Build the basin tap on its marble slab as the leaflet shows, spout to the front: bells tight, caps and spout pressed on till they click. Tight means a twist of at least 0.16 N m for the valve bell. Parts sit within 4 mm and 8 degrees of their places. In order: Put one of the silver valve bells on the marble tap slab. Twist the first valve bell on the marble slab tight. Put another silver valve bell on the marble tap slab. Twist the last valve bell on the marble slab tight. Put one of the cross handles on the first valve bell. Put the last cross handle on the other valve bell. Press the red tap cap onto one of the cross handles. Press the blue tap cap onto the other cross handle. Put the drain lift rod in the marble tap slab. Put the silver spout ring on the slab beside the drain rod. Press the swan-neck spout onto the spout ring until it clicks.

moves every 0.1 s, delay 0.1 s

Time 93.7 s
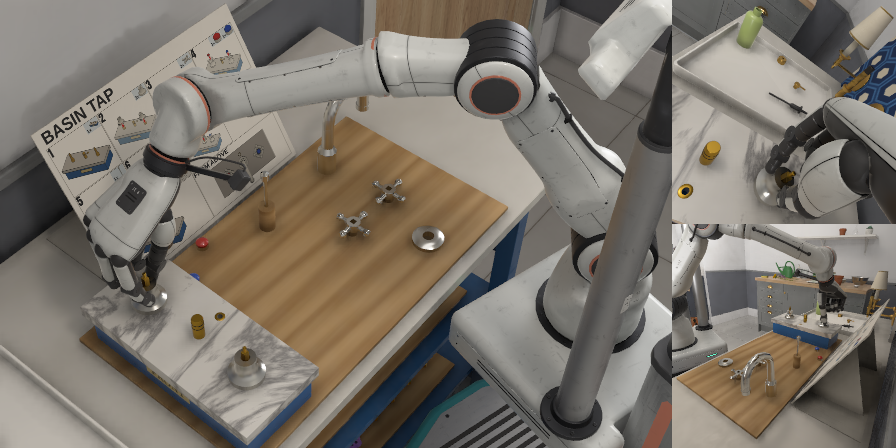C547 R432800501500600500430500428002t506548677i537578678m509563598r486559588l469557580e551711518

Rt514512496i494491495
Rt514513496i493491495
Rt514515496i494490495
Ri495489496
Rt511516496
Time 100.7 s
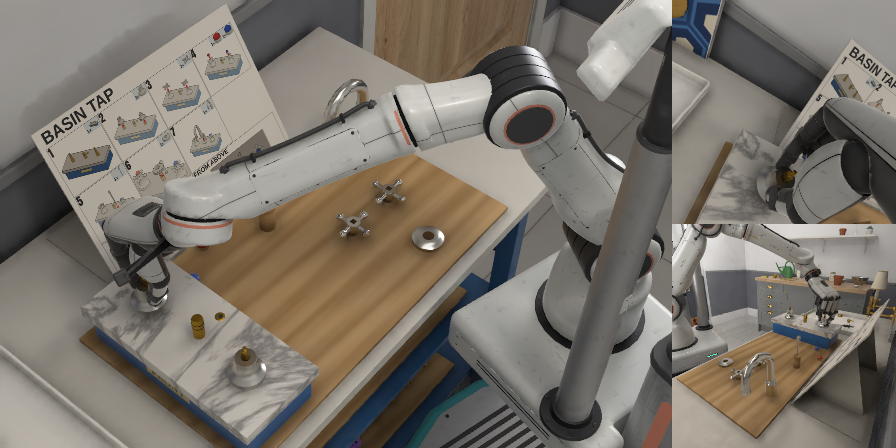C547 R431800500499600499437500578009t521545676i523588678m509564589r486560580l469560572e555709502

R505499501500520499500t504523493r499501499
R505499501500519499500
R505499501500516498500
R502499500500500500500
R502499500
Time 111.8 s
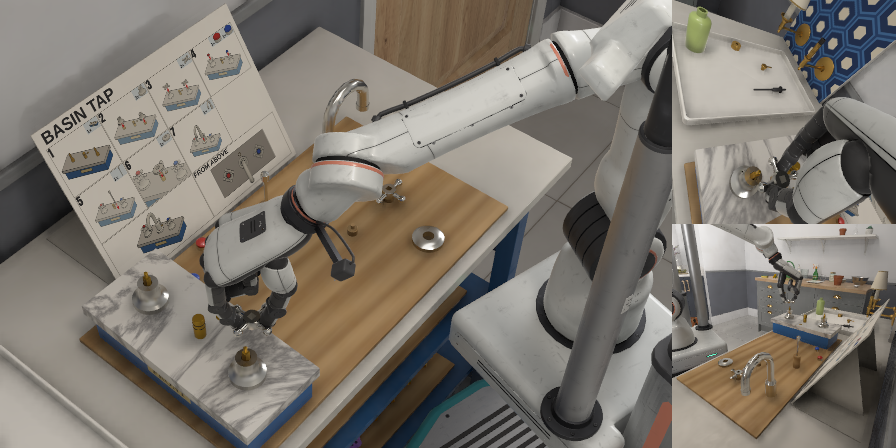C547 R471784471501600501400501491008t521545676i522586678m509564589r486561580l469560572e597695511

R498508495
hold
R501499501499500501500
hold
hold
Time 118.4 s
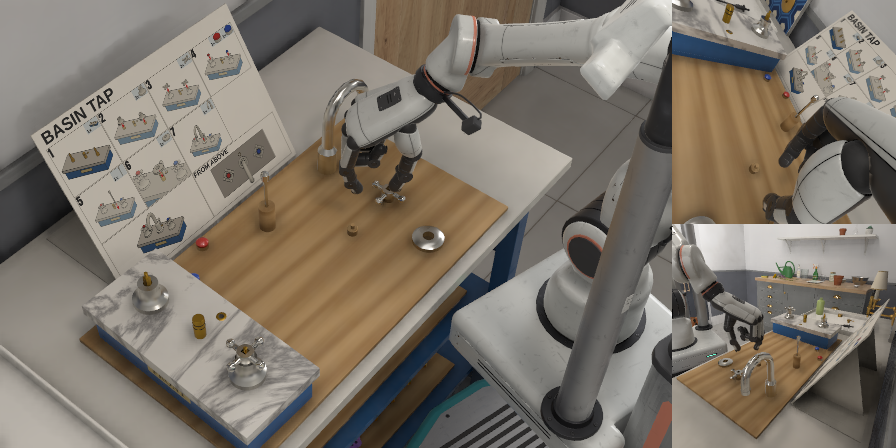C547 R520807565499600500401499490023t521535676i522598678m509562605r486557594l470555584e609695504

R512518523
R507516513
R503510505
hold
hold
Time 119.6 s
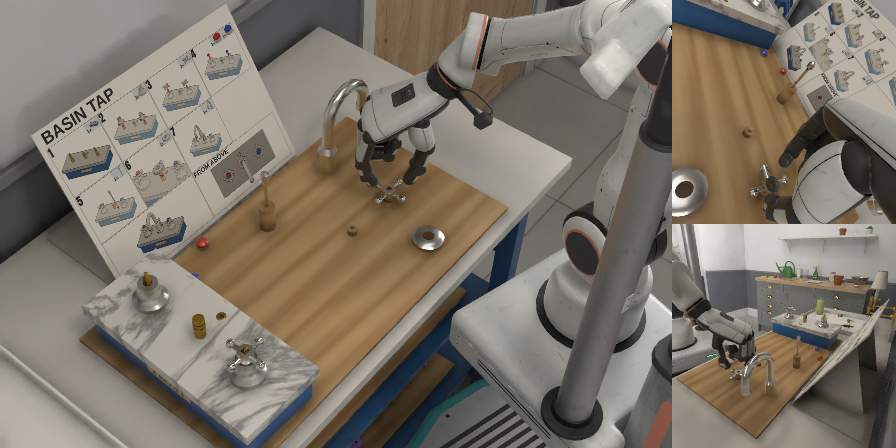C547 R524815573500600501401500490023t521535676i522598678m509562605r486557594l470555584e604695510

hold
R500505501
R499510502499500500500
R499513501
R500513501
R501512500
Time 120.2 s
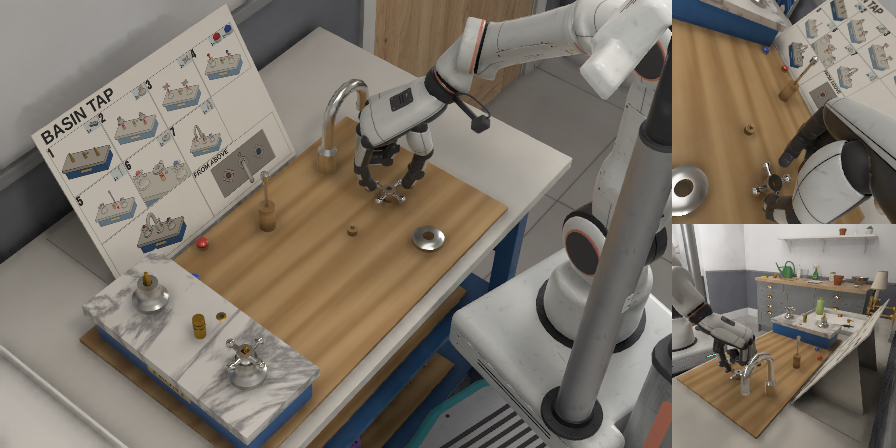C547 R523819574500600499401500490023t521535676i522598678m509562605r486557594l470555584e602694514

R501509500
hold
R501501499
hold
R500500500
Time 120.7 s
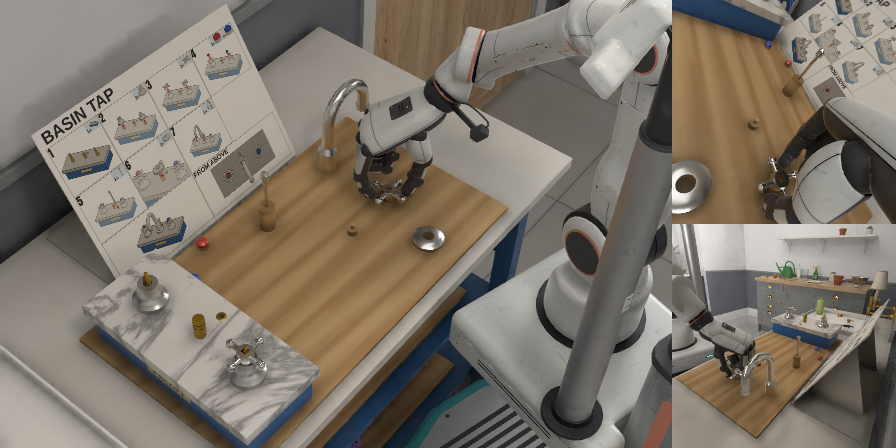C547 R524823574500600500401500490023t521535676i522598678m509562605r486557594l470555584e601695516

Rt500502500i500498500
Rt500504500i500496500
Ri500496500
Rt500503500i500495500
Rt500503500i500495500
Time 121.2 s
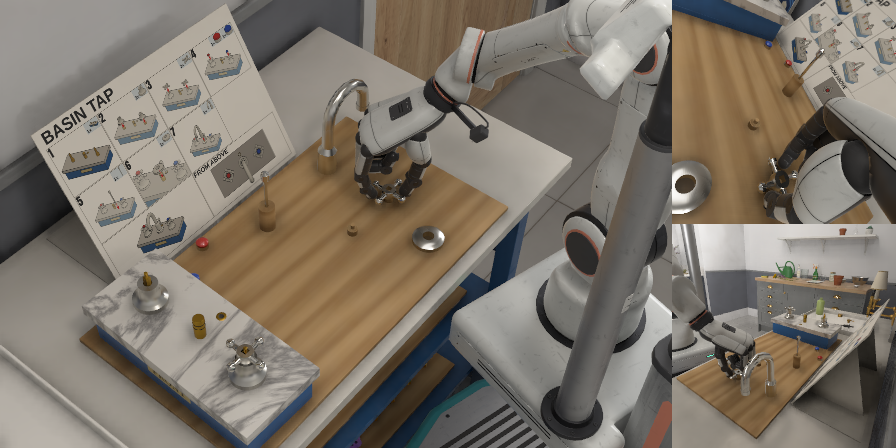C547 R523823574500600500401500490018t521539676i522594678m509562605r486557594l470555584e601695516

Rt500503500i500495500
Rt500503500i500495500
Rt500503500i500495500
Rt500503500i500495500
Rt500503501i500499500
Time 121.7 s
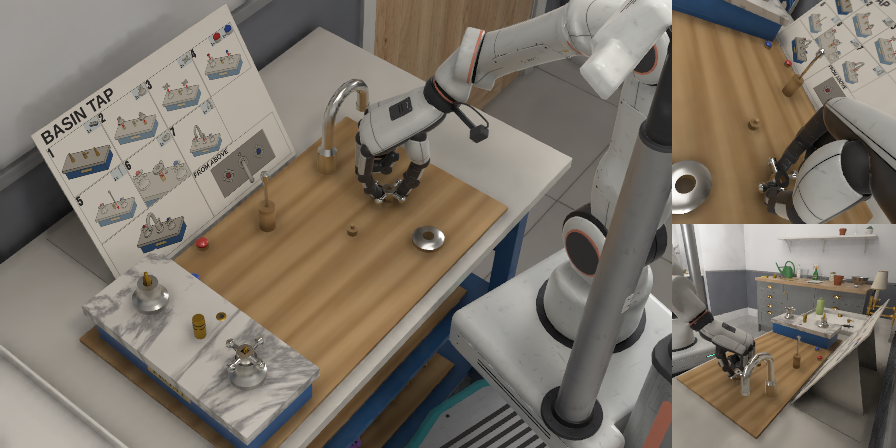C547 R523823574500600500401500490010t521543676i522587679m509562605r486557594l470555584e601695516

Rt500502500i501496499
Rt501508498i502490497m500500497r500501497l500501497
Rt501513495i502485495m500499495r500500496l501500496
Rt501514495r500500496l501501496
Rt501515496i502485496m500500495r500500496l501501496
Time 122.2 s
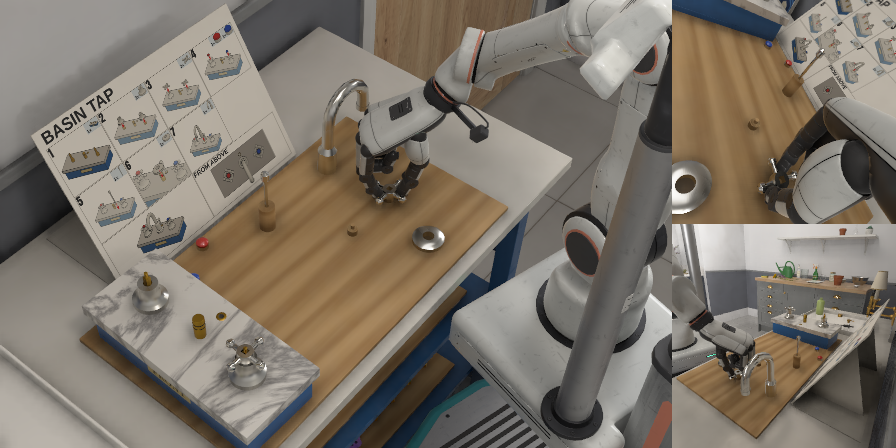C547 R523823574500600500401500490007t522544676i522585678m509562601r486557590l470556581e601695516

Rm500500496r500500496
Rt501510498i502490497m500500496r500501496l500501497
Rt501507499i501494498m500500496r500501496l500501497
Rm500500496r499501496l500501497
R501498500m500500496r499501496l500501497
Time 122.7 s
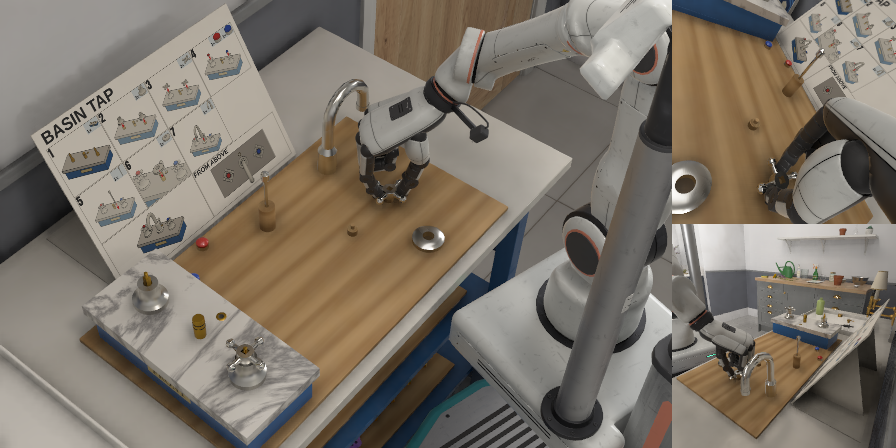C547 R523823574500600500401500490009t522543677i522585678m510562594r486558584l470558575e601695516

R501491500m500501496r499501497
R499483499
R492476494r500502499
R485473488t501508498i501492498
R474474479t501510497i501491497m500501499r500502499l500500499
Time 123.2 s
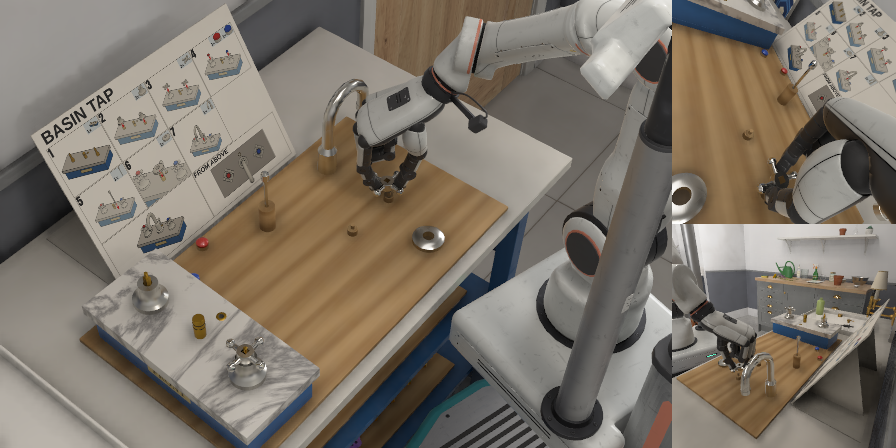C547 R520814571500600500401500490009t522544677i522585678m510563591r486560581l469559573e605695510

R465478472t501511497i501489497
R461480469500500500500t501513496i502488496
R461481469t501514496i502487496r500501499
R460481468t501515496i502485495
R459482468
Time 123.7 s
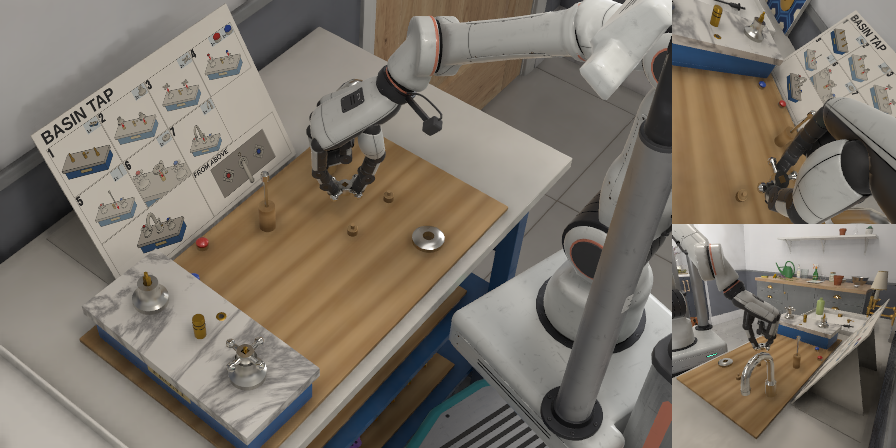C547 R500803555501600500401501490008t522545676i522585678m510564590r486561580l469559572e608695509

R460482468
R460483469m500500499
R459483468
R459484468500500501500
R459484467
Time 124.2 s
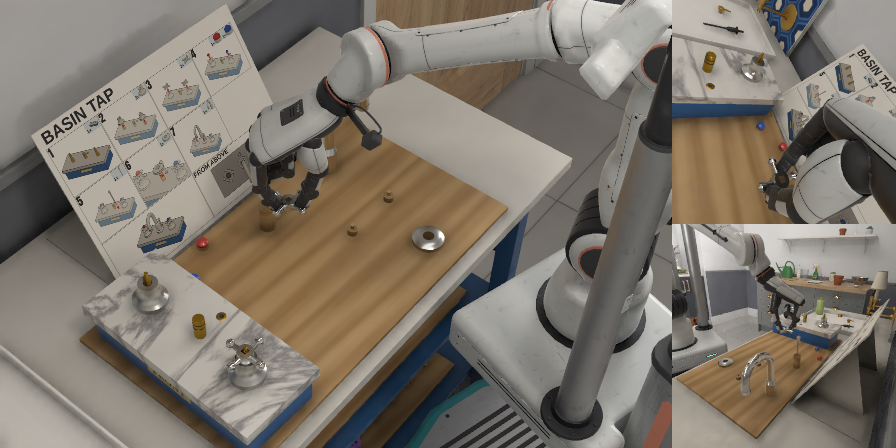C547 R477794538501600500401501490008t522545676i522585678m510564589r486561580l469559572e601694514

R459486468
R460487468
R459487468
R459487468
R459487468
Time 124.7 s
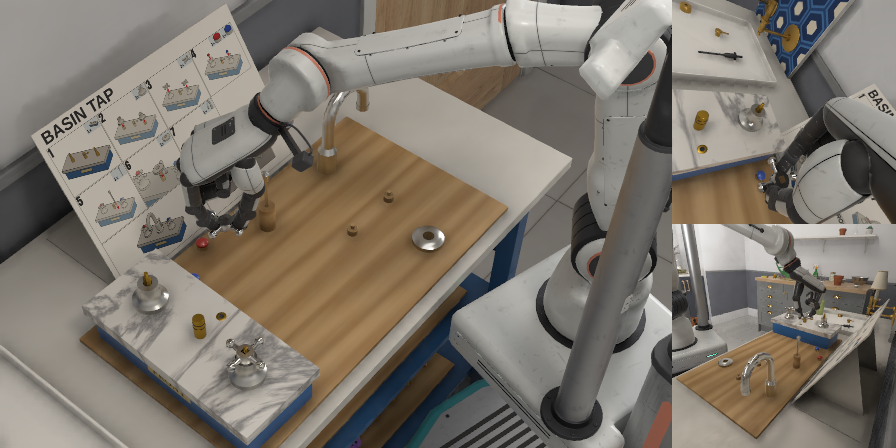C547 R455787520501600501401502490008t522545676i522585678m510564589r486561580l469559572e586696515

R459488468
R460491469
R464496471
R470502476500501502500
R479509484
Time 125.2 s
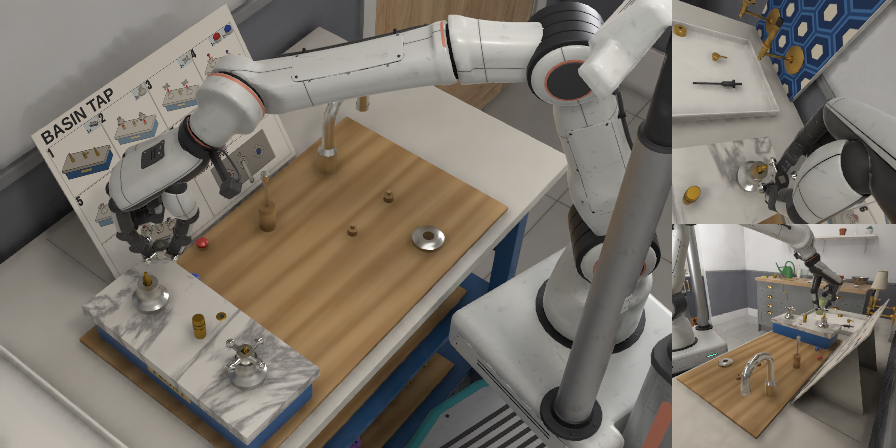C547 R435784504501600501400501490008t522545676i522585678m510564589r486561580l469559572e568701513

R489513491
R497509498
R500502500
R501499501
hold
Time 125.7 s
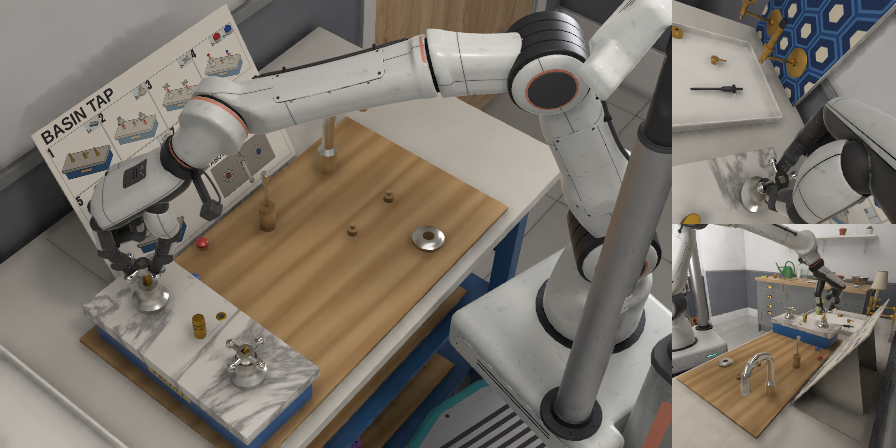C547 R431787501500600500400500491008t522545676i522585678m510564589r486561580l469559572e565703512

hold
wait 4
R502499500
R503500500
R503502500
R502504500
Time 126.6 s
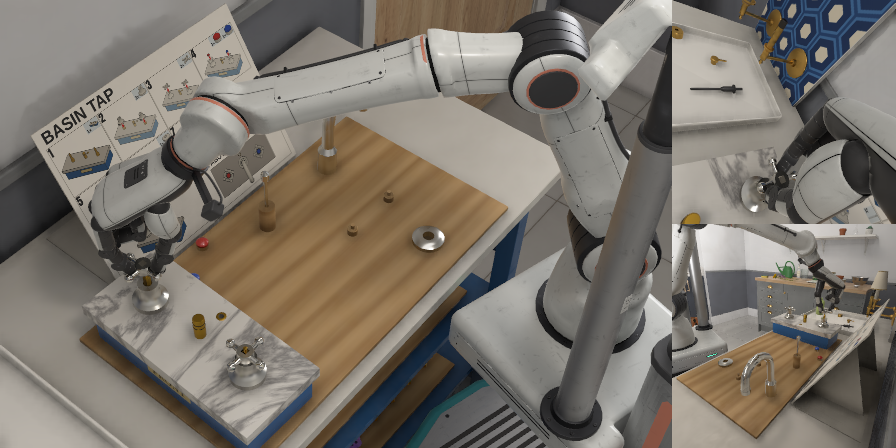C547 R432788501500600500400500491008t522545676i522585678m510564589r486561580l469559572e566702512

R502505500
R502505500
R501504500
R501504500
R501504500
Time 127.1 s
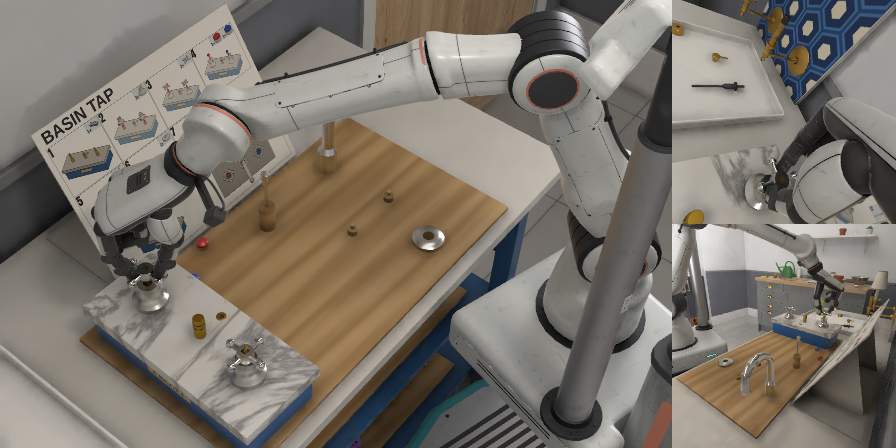C547 R432791501500600500400500491008t522545676i522585678m510564589r486561580l469559572e565703512

R501505500
R501505500
R501504500
R501504500
R502505500
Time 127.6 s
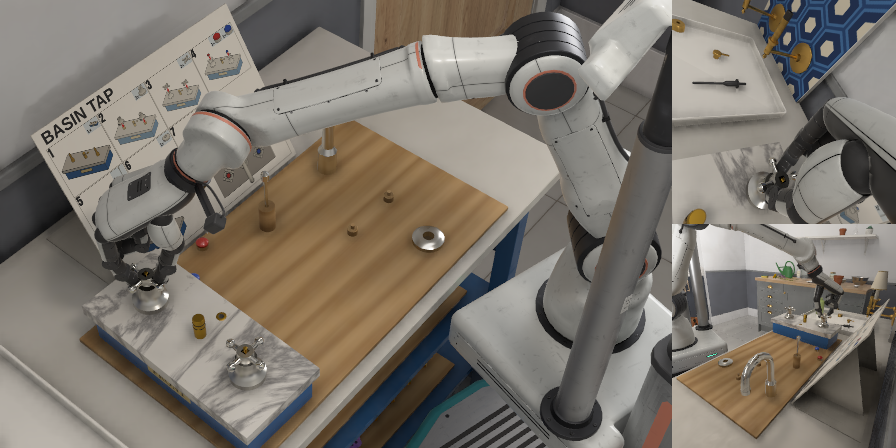C547 R432794501500600500400500491008t522545676i522585678m510564589r486561580l469559572e564703512

R502504500
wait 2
Rt502513496i502490497
Rt500498501i499508502m499499502r499500500
Rt499471504i498528504m499498507r500499502l501499502
Rt498452502i498547502m499498511r500497509l502497504
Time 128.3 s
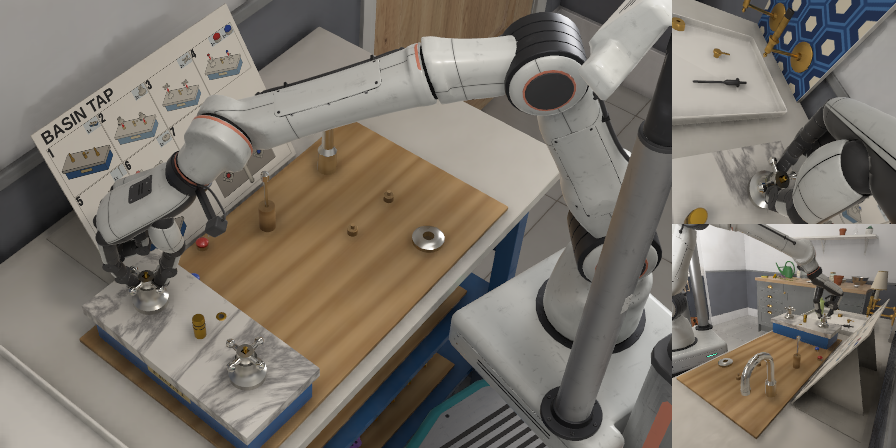C547 R432795501500600500400500491020t521537678i521595681m509563592r486561580l469559573e564703512

Rt501452498i499541499m500499512r500497511l500499506
Ri501523497r500498509l501498509
Rt501484496i501519495m500500505r500499506
Rr500500503l501499505
R501499501
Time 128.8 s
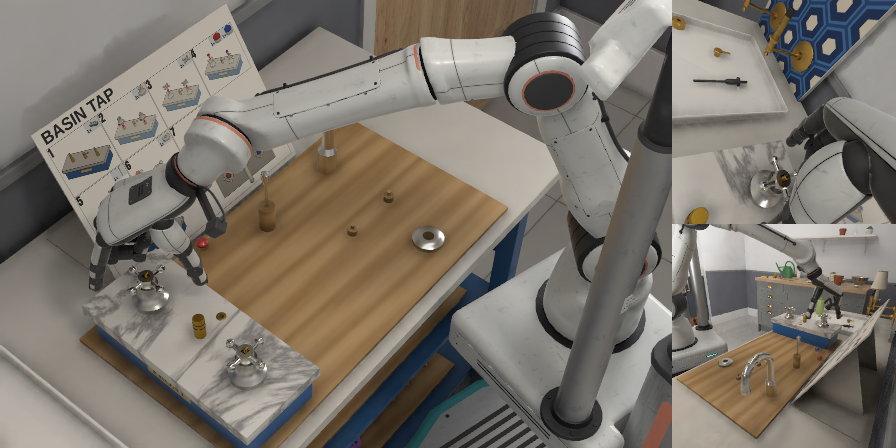C547 R432795501500600500400500491097t522486676i521646677m509562605r486557593l470555584e564703512

hold
hold
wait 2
R501491500t500508501i500491502
R501483501500502500500t500513501i500485502
R502481505500507500500t500516501i500484501
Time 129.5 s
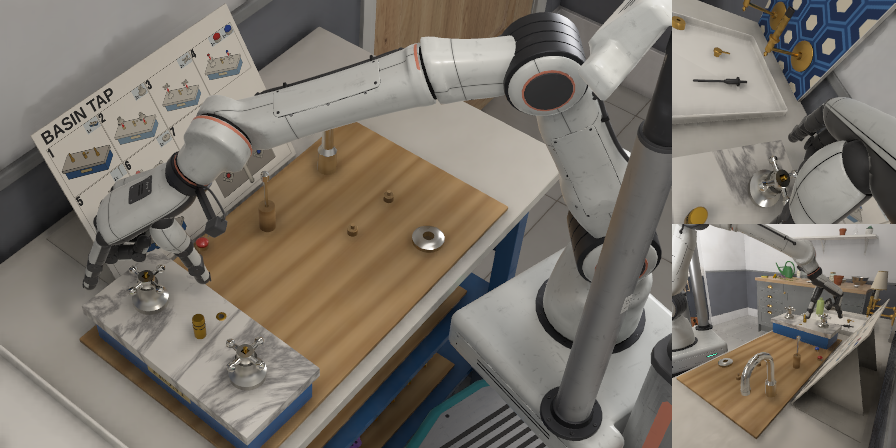C547 R432793501500600500400500491091t522490676i521643678m509562605r486557594l470555584e565703512

R504485509500513500500t500513500i500488500
R506491513500519500500t500513500i500488500
R507498516501523499500t500514500i500488500
R507503518501526499500t500514500i500488500
R506503519501527500500t500511498i500488494
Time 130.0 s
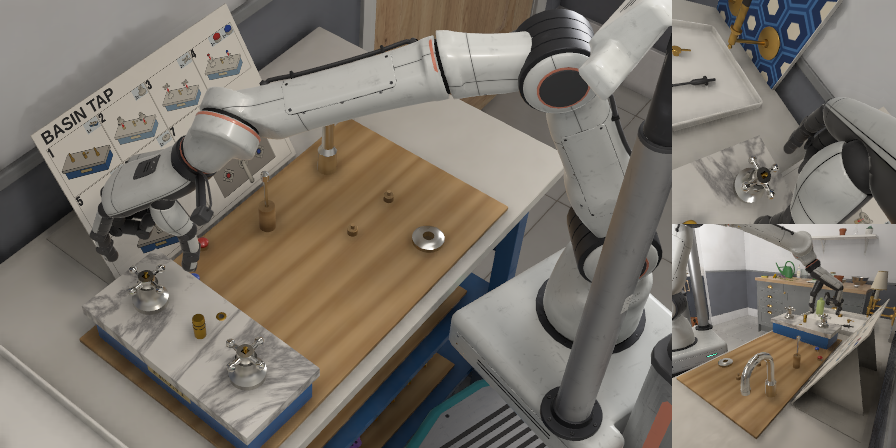C547 R434789507500600499403501523056t522513677i521620678m509562605r486557594l470555584e568701511

R506503519501527500500t500509494i501488487
R507505519502527500500t500509486i502488480
R507507519502526499500t501508484i502490485
R507509519502527499500t500502492i502490492
R507510519502527499500t501505492i501496499
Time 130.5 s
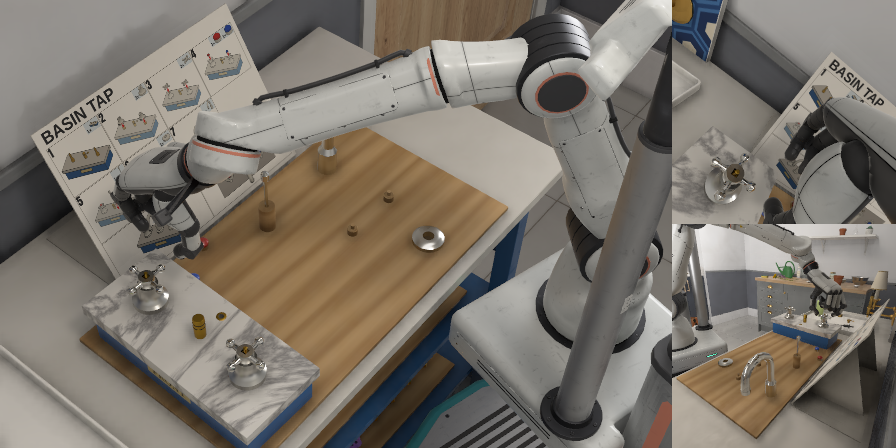C547 R437792518500600499426501567030t523529661i523599657m509562605r486557594l470555584e565703509

R507511518501527499500t502510494i501495500
R507511519501527499500t500501499i500499499
R507511519501527499500t499501500i500496498m500500498r500500498l500500498
R507511519501527499500t500500499i500499500m500500501r500499500l500500501
R507512519501527499500i500499501m500500501l500500501
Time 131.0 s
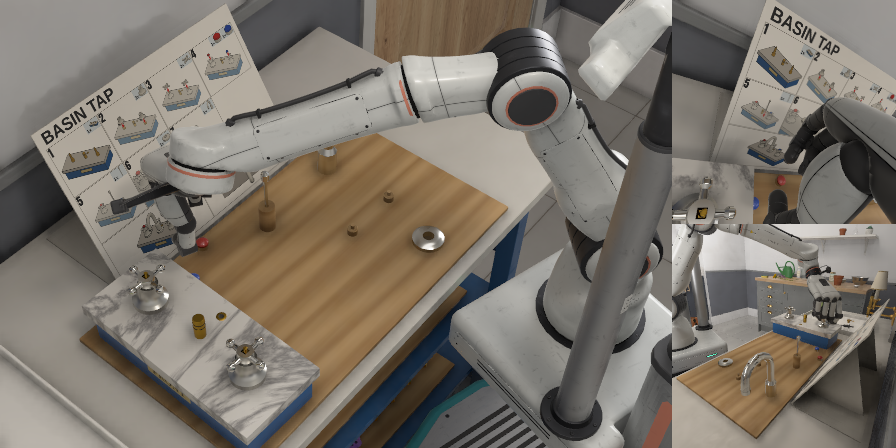C547 R440797527499600499468501595022t522534657i524593655m509562604r486557593l470555583e555708508

R507512519501527499500t501503498r500500501
R507512519501526498500
R507514519501527498500t501506499i501496499m500500498r500501498l501500498
R507517519501527499500t501502500i500499500m500501500r499500500l501500500
R507521518501525499500t500501500i500498500r499500500
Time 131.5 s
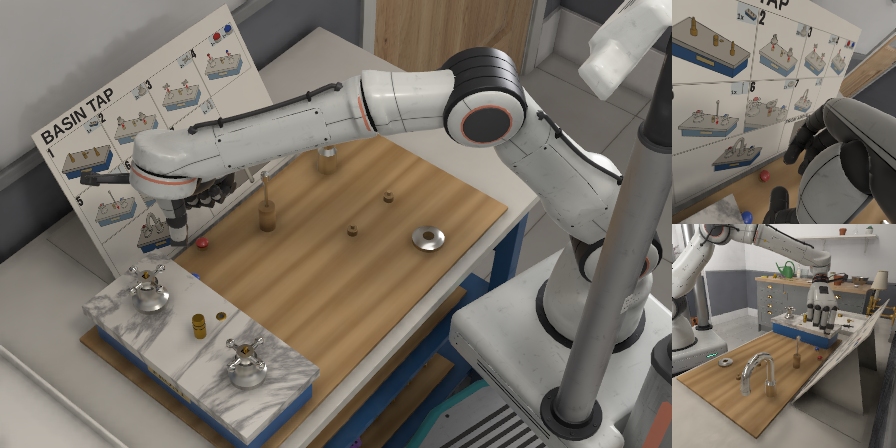C547 R443804538500600500518500598015t524539654i525591656m509562604r486557593l470555584e542718510

R507525516500524499500t500501500i499502500m500500501r500500501l500500501
R506529512500518499500t500501500
R504530508500510500500i500501500
R503525504500505500500
R502519501
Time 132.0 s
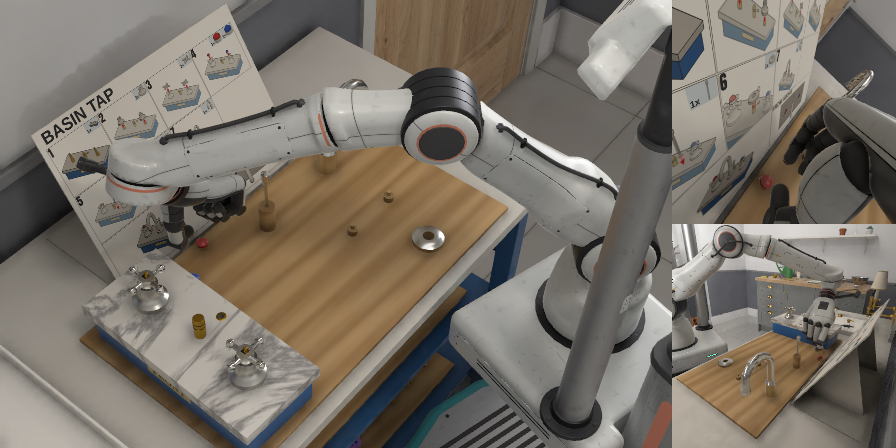C547 R446819544500600500548500588015t524540654i524593656m509562605r486557594l470555585e533727513

R501509500
R501502500
hold
hold
R502503501500499500500
R502508502
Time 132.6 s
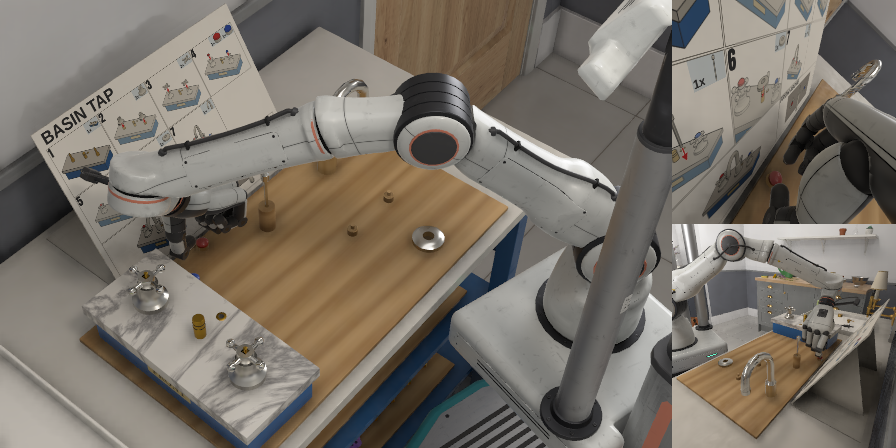C547 R446823544500600500549500587015t524540654i525593656m509562605r486557594l470555585e533728513

R502512502
R502512501
R502511500
R502508500
hold
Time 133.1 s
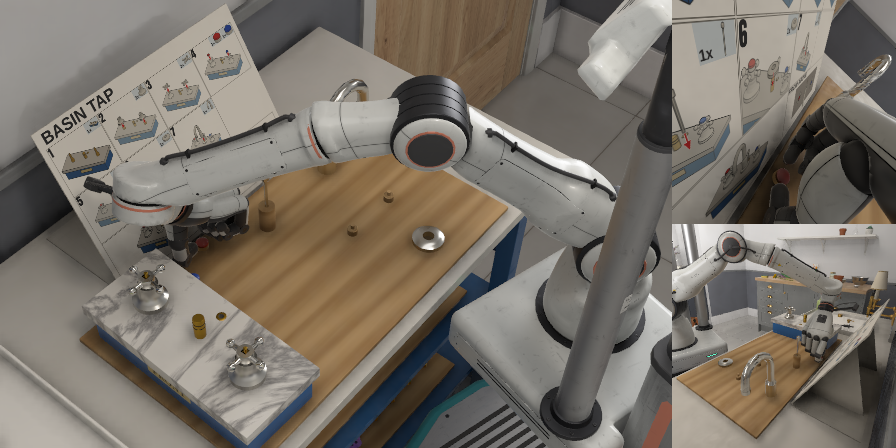C547 R446829545501600500548500587015t524540654i525593656m509562605r486557594l470555585e531730513

R501500500
hold
hold
Rt500505500i500495500
hold
Ri500495500
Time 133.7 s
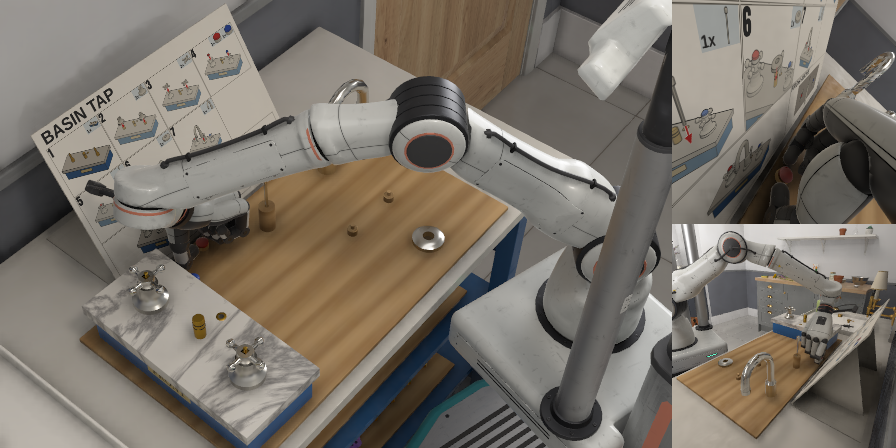C547 R446830545500600500548500588010t524544654i525589657m509562605r486557594l470555585e531730513

Rt500502500i501495500
Ri501495500
Rt500502500i501495500
Rt500500499i500499499
Rt500504498i500496497m500500497r500500497l500500497
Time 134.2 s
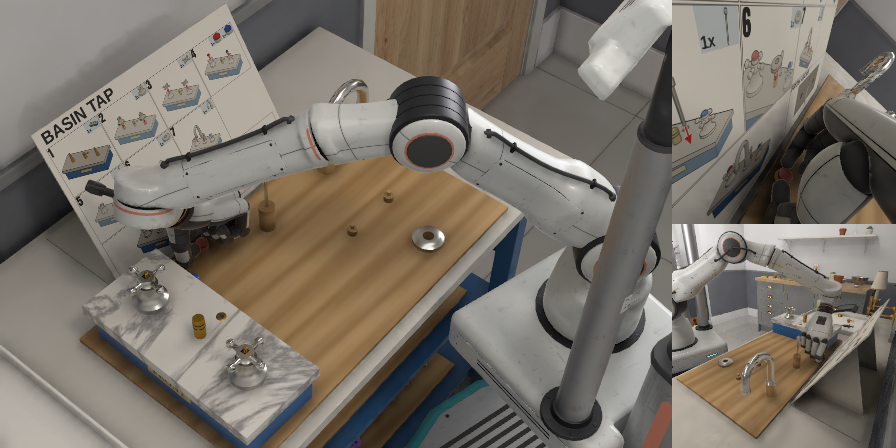C547 R446830545500600500548500588006t524546655i526585657m509562605r486557594l470555585e531730513

Rt501507497i501493496m500500495r500500496l501500496
Rt501508497i501492496r500500496l501501496
Rt501509497i501491497m500500495r500500496l501501496
Rm500500496r500500496l501501496
Rt501509497m500500496r500501496
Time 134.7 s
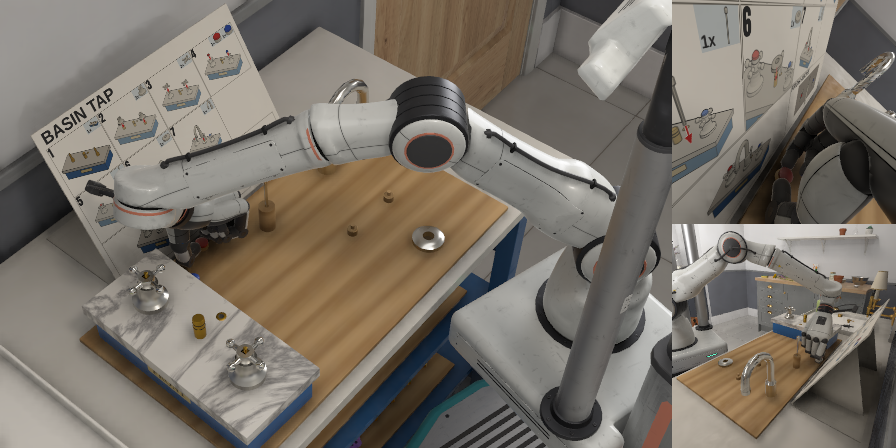C547 R446830545500600500548500588004t524547654i525583656m509562598r486557587l470557578e531730513

Rm500500496r500501496l500501497
Rm500500496r500501496l500501497
R501497500m500500496r500501496l500501497
R501493500m500501496l500501497
R501489500r499502498
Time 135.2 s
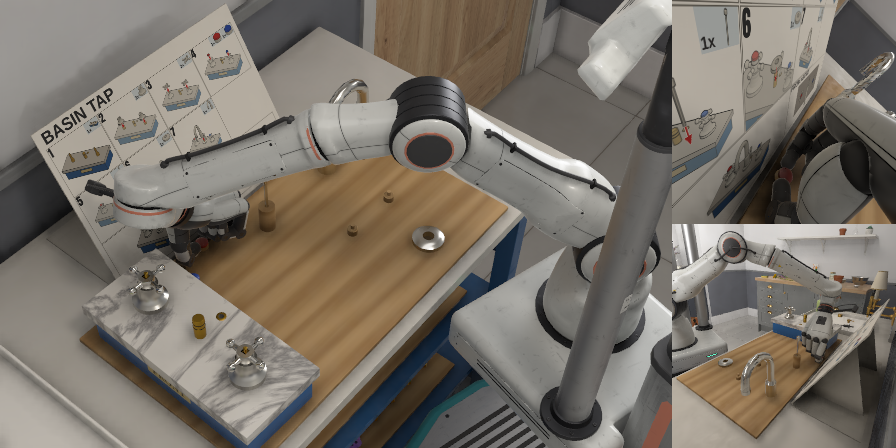C547 R446829545500600500548500588004t524547654i525583656m509562591r486558581l469558574e532730513

R501488500
R501485499501499500500m500501499r499502498l500501499
R501480498
R500473495500495500500
R498468491500490500500
